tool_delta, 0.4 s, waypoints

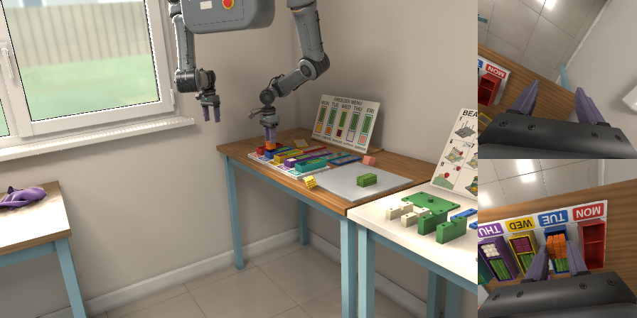R 104 498 1831, 0 100 0, -46 0 89, 34. L -173 406 1992, 0 100 0, -73 0 68, 66. Base. Camera 1400, -3 30 95, 100 9 0

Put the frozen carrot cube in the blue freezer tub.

R500499516500500501495 L500500500 B500500500
